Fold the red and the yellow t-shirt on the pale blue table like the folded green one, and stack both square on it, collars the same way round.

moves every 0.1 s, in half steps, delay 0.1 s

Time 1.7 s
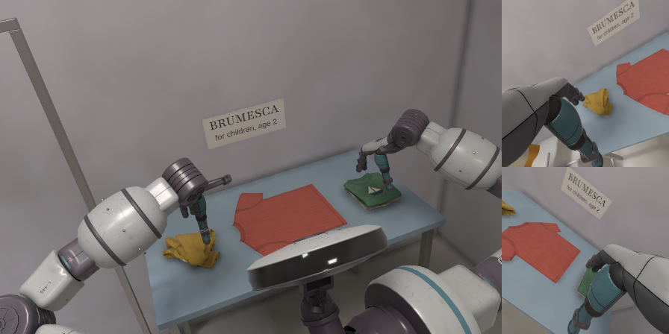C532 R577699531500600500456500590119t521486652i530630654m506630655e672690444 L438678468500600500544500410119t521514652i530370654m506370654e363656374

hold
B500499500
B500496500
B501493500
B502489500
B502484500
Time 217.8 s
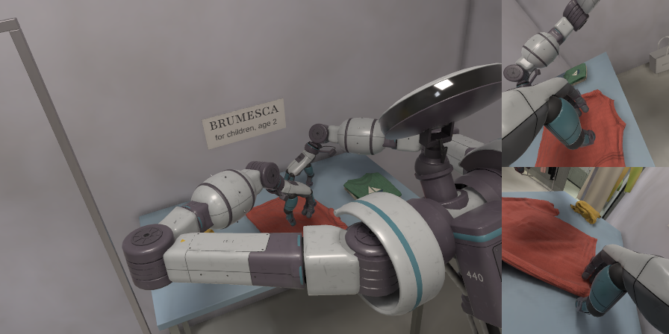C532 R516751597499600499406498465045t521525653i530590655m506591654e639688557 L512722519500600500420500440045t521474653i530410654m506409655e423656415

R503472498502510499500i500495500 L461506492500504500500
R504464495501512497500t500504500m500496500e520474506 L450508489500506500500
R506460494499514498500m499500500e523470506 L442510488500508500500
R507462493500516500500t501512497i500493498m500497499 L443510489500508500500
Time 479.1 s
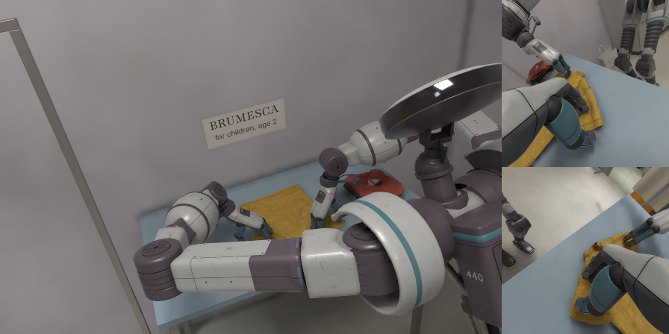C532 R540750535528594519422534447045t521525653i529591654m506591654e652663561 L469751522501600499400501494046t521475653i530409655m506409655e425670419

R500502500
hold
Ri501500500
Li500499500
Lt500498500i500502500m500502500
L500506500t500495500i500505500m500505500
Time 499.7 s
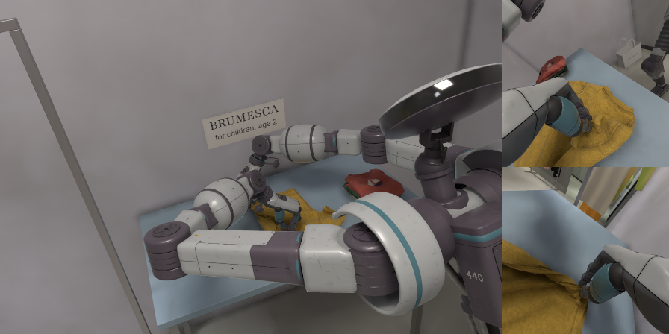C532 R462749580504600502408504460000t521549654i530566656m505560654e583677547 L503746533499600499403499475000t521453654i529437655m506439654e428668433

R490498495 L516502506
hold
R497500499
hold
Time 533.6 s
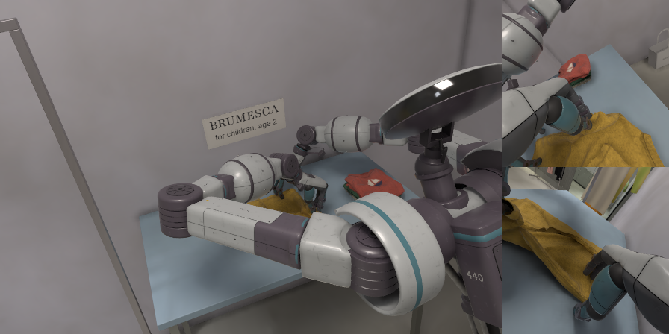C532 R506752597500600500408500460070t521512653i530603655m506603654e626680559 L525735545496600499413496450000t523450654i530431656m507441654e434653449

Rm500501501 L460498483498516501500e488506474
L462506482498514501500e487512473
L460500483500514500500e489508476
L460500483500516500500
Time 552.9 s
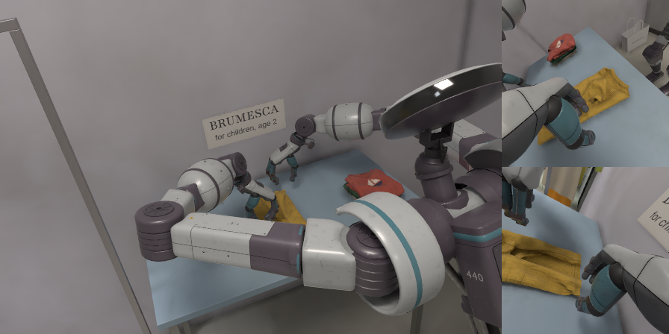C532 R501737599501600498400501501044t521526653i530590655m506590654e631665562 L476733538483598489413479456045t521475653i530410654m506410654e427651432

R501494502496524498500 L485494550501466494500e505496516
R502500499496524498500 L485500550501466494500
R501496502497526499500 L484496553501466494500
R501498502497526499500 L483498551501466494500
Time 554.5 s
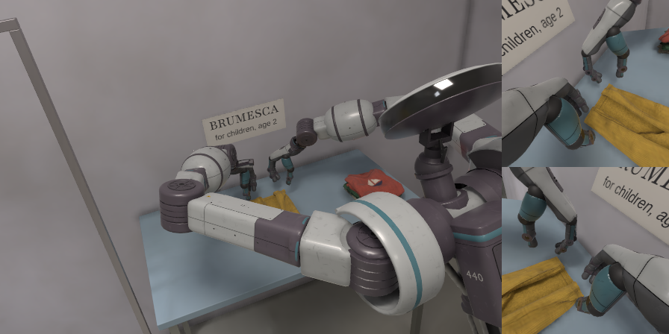C532 R498736597495599487425505566044t521526653i530590655m506590654e631653563 L466734584511599491486492401045t521475653i530410654m506410654e437649455

R486514493500524500500 L505522518504468500500
R488524493500526500500 L507534507503472501500
R491526497500520500500 L508532505503480501500
R494520499500514500500 L505524504500488500500
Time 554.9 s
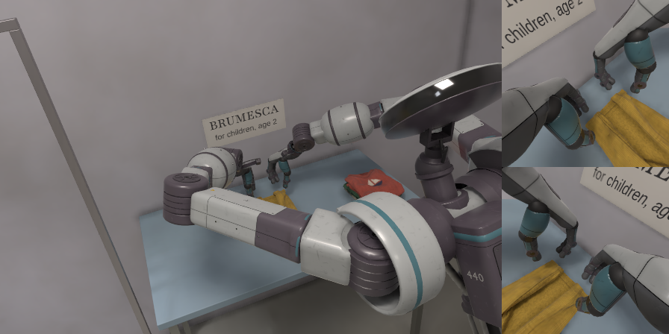C532 R495739596492599488437505578044t521526653i530590655m506590654e627655562 L468739587514599495507494400045t521475653i530410654m506410654e438647458

R496512498 L503512501500494500500
L502506499
L499500498
hold
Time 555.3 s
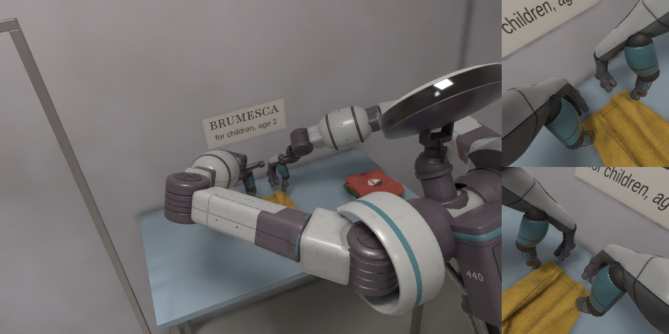C532 R495741595492599488441505580044t521526653i530590655m506590654e626655562 L468741588514599496511494401045t521475653i530410654m506410654e439648458

hold
R499506503499502498500 L501506502498498501500
R498514504 L504512502
R499524506496504498500 L507520503496496500500
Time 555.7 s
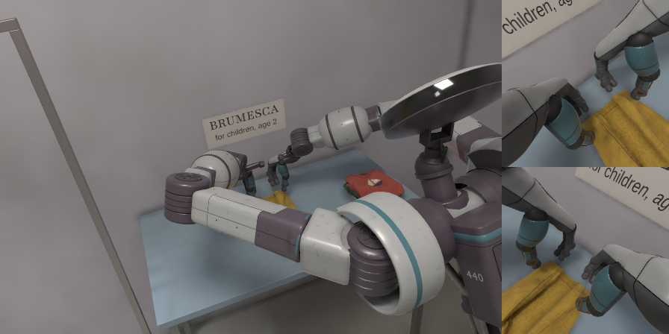C532 R495742595492599488441506581044t521526653i530590655m506590654e625656562 L468742588514599496512494401045t521475653i530410654m506410654e439648459

R498532508496506498500e483510499 L507528503494494499500e512504518
R498536504496504498500 L505534504
R498536501499502498500 L504534502
R500528500 L499528498
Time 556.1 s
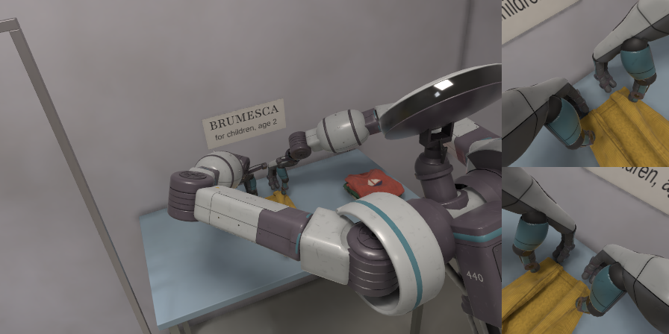C532 R494749596493599485444509582044t521526653i530590655m506590654e623659562 L469748588515599493514491401045t521475653i530410654m506410654e441650462

R500520500 L499518498
R500508500500500500500 L500508500
Lm500499501
hold
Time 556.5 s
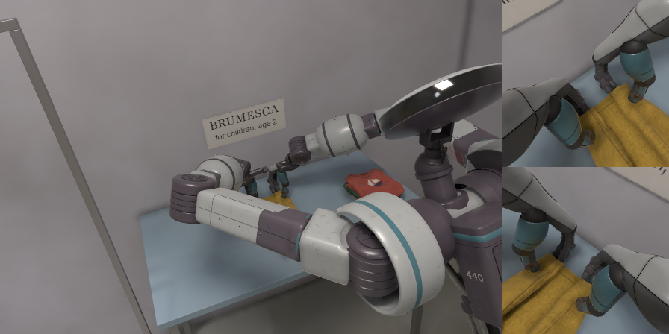C532 R494752596493599485444508582044t521526653i530590655m506590654e622661562 L469750588514599494514492401044t521475653i530410654m506410654e441651462

L499506498
Rt500503500i500497500m500499500 Lt500498500m500500501
R502502499t500506500i500494500m500496500 Lt500495500i500504500m500503501
R502502496t500506500i500494500 L500506496m500504501
R502502496t500505500i500494500m500496500 L500506493t500495500i500504500
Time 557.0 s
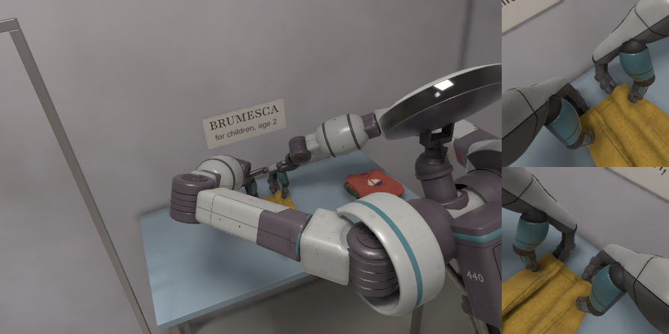C532 R494752596493599485444508582037t521529653i530586655m506588654e623661562 L469750588514599494514492401040t521472653i530412654m506412654e441651462

R502502496t500504500i500494500m500496501 L502506492t500496500i500504500m500504500
R502502496t500504500i500494500m500496501 L502506492t500496500i500504500m500504500
R502502496t500504500i500494500m500496500 L502506492t500496500i500504500m500504500
R502502496t500504500i500493500m500495500 L500506493t500496500i500504500m500504500
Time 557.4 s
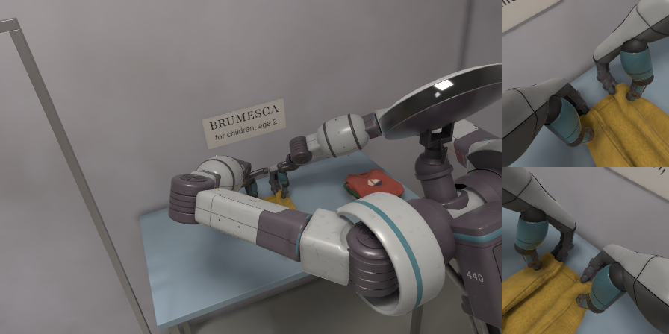C532 R495752595493599486444508582026t522534653i530579655m506583655e623661562 L470750587514599494514492401030t522467653i530417654m506417654e440651461

R502502496t500504500i500493500m500495500 L500504493t500496500i500504500m500503501
R502502496t500504500i500493499m500495500 L500504493t500496500i500504500m500503501
R502502496t499505500i500493499m500495500 L500504493t500496500i500504500m500503501
R502502496t499505500i500494500m500495500 L501504494t500496500i500504500m500504500
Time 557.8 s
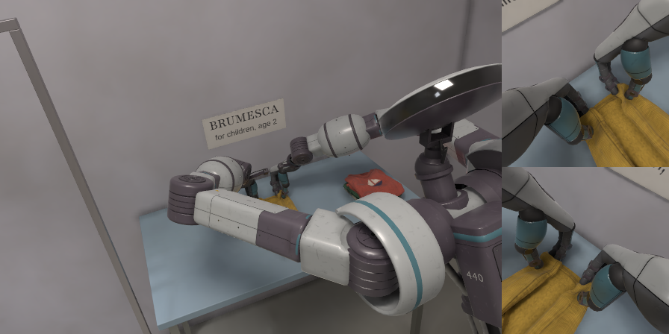C532 R496752594493599485444508582015t522539653i530571655m506577655e624661562 L470750586514599494514492401021t522463653i530421654m506421654e440651460

R502500496t500505500i500495500m500495500 L501504494t500496500i500504500m500504500
R502500496t500505500i500495500m500495500 L501504494t499496500i500504500m500504500
R502500496t500506500i500494499m500495500 L500504493t499496500i500504500m500504500
R502502496t500506500i500494499m500495500 L502504492t499495500i500505500m500504501
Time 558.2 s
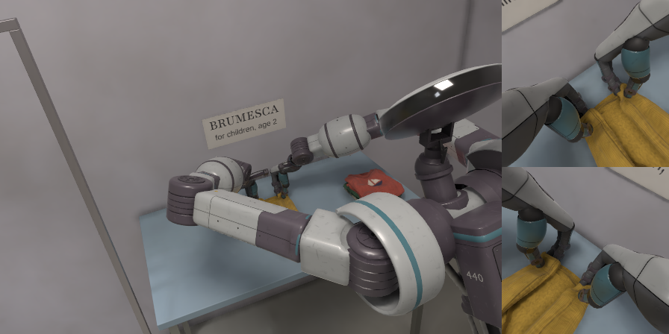C532 R496752594493599485444508582005t522543654i530566655m506572655e625661562 L470750585514599494514492401012t522458653i530426655m506426654e439651459

R504502495t500507500m500494500 Lt500495500i500505500m500504501e501492502
R504502495t500503499i499498499m500494499 L501504494t500495500i500505500m500504501
R502502496m500493499 L501504494t500494500i500506500m500505500
Rt500505498i499496499m500496499 Lt500494499i500507499m500506499
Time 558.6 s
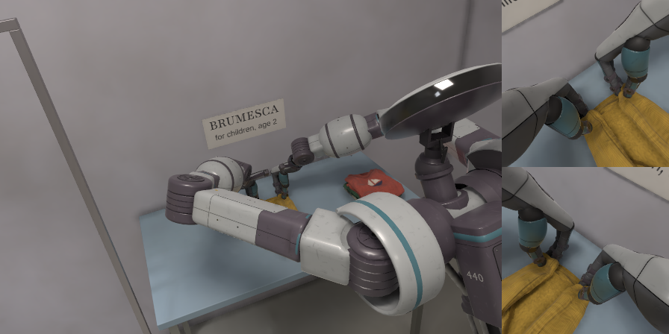C532 R497752593493599485444508582001t522544655i530565655m506566655e625660562 L470750584514599494514492401004t522455654i530430655m506430655e439649459

R500502500t501519494i499489496m500496497 Lt500493499i500508499m500506499
Rt503531489i499481492m501493495 Lt500497499i500504499m500506499
Rt504540484i499476489m501490494 Li500503499m500506499
Lt500494498i500505498m500502499
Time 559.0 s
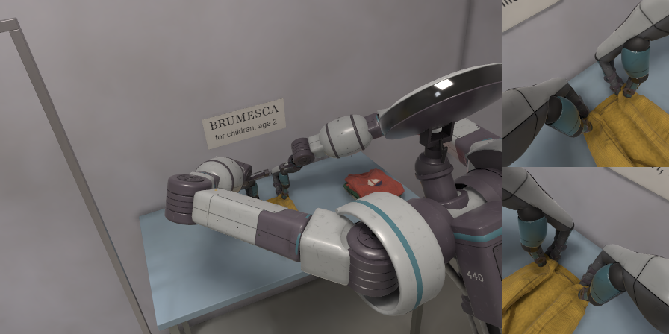C532 R497752592493599485444509582000t521545654i529565655m506565654e625660562 L470750584514599494514492401001t522455655i530432656m506434655e439649459

Lt501482494i499512496m500504497
Lt502470489i499520492m500508495
Lt504462484i498525489m501511494
Ri499474488 L499504498
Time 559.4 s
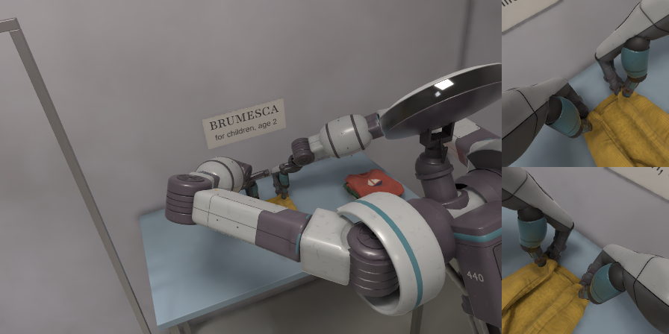C532 R497752592493599485444509582000t522546654i530566656m506565654e625660562 L470750583514599494514492401000t522453654i531434655m505435654e439649459

hold
hold
R500496500 L499498498
R500490500 L499492498
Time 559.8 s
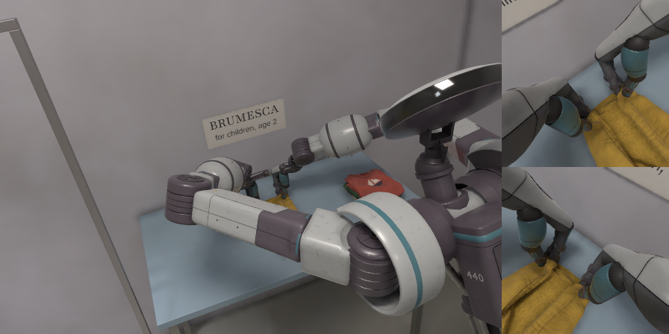C532 R497751592494599485444509582000t522546654i530566656m506565654e626660562 L470750583515599493514491401000t522453654i532434655m507435654e439649459

R501478497e506482501 L501480497
R502470492e508476502 L503470493
R504462488e513474501 L505462490
R506462484e513478501 L506460487
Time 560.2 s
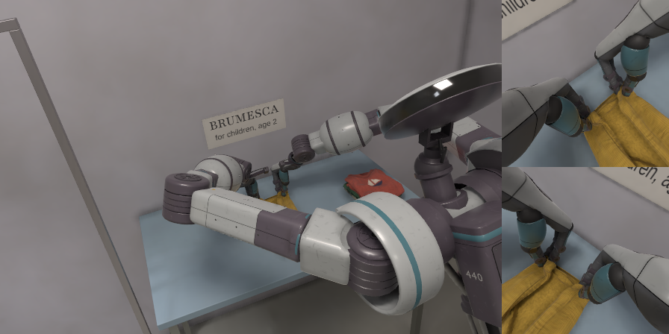C532 R498746591493599485444508582000t522547654i530566656m506563653e627656562 L471745582514599494514492401000t522452654i532434655m507435654e438646457

R505460482501500502500e513476501 L509460485
R508464478 L509464480503500501500
R510466475501500502500 L510464475
R510466472 L509468470
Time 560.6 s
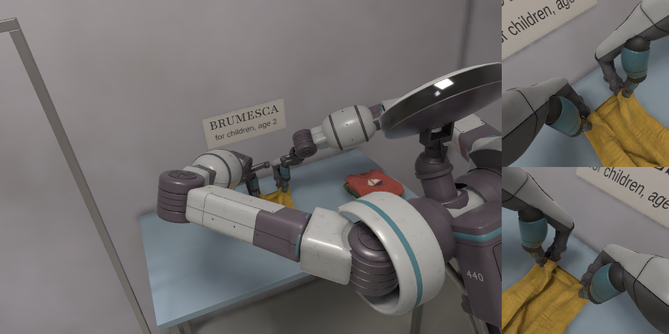C532 R499739587492599486444507582000t522547654i530566656m506563653e631652563 L472738578514599495514493401000t522452654i532434655m507435654e435642452

R511468469503500501500 L512468471502500499500
R512472466 L513472468
R513476465501500502500e522480500 L514474467503500501500
R513476465501500502500 L514474467e488478467
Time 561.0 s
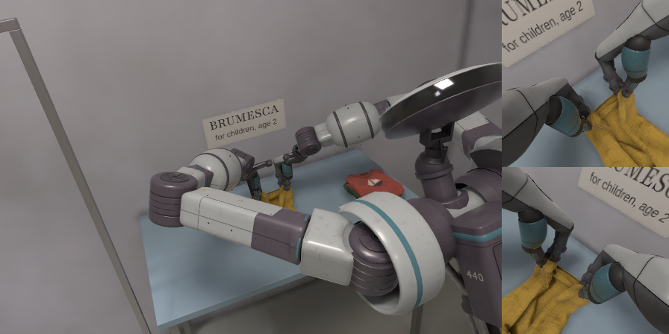C532 R502733580491599488444505583000t522547654i530566656m506563653e635649563 L475731571514599497515495401000t522452654i532434655m507435654e433639445

R512476464 L515478464503500501500e488480467
R514478462503500501500 L515478464
R516486461 L514484460502500499500
R514482462503500501500 L514482462
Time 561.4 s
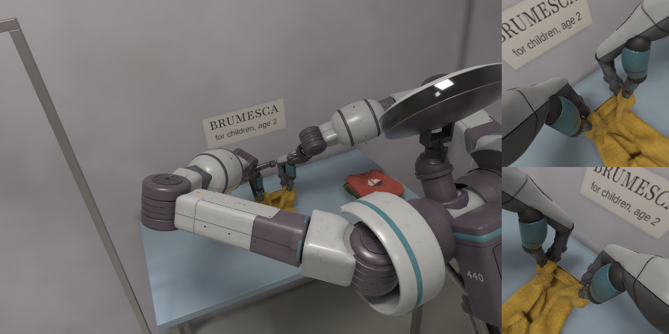C532 R505728573490599490444503583000t522547654i530566656m506563653e639646563 L478727564513599499515497401000t522452654i532434655m507435654e430636438

R513484461501498502500 L516484461503500501500
R514486460501498502500 L516486461e490490466
R514488460501500502500 L517488460503500501500
R514490460503500501500e509490499 L514492460
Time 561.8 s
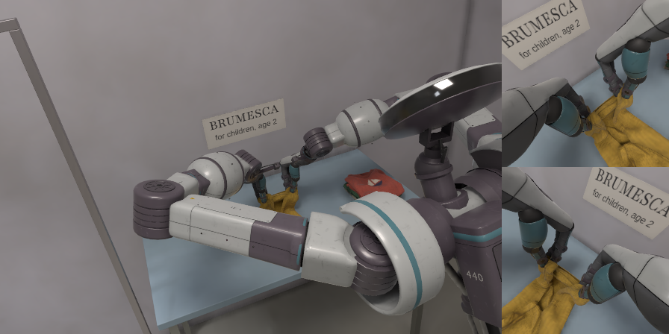C532 R507725565489599492444501583000t522547654i530566656m506563653e642645562 L481724556513599501515499401000t522452654i532434655m507435654e428635431

R515496457503500501500e512494500 L516498459502500499500
R513496458e512496500 L514496460503502501500
R515500457501500502500e512500500 L516496459503502501500
R516500459504500502500e507502500 L518498458503500501500
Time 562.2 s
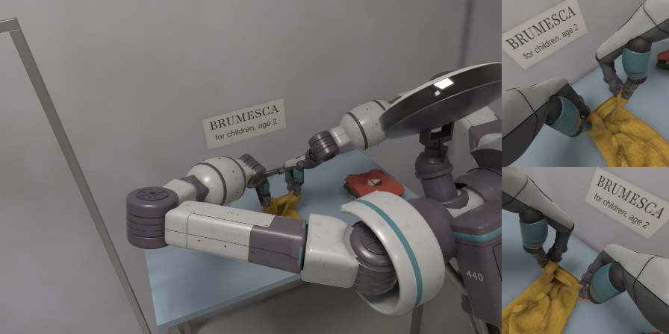C532 R510724557488599493444499583000t522547654i530566656m506563653e644644562 L484723548512599503514501401000t522452654i532434655m507435654e426636424

R518502458e507502500 L518500458
R516500459503500501500e507502500 L516500459503500501500
R514502460e504502500 L516502461504500500500
R516512459501500502500e503510501 L516510459
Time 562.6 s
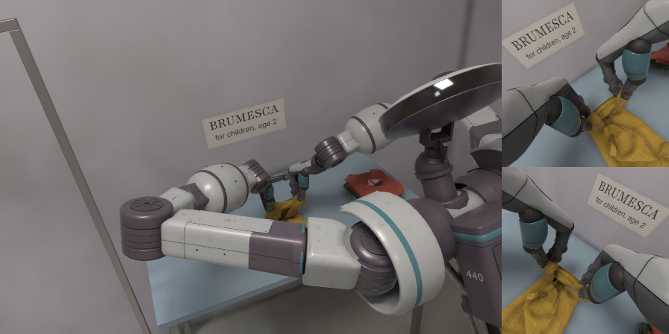C532 R514724548486599496444496583000t522547654i530566656m506563653e645645562 L487723540512599506515504401000t522452654i532434655m507435654e424638417

R514514460501500502500e503514501 L516514459502500499500
R514516460503500501500e498514501 L516516461503502501500
R513516461e496514500 L515516464
R516526461503500501500e497516502 L514524462502500499500
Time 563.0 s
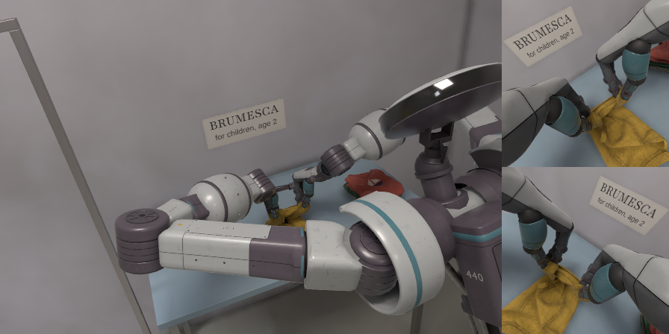C532 R517728540485599497444494583000t522547654i530566656m506563653e645648562 L491726532512599508514506401000t522452654i532434655m507435654e423641411

R513526465 L513526465
R511530469 L513532468503500501500
R510534475501500502500 L510532475e497520485
R509538480 L506536480e499518491
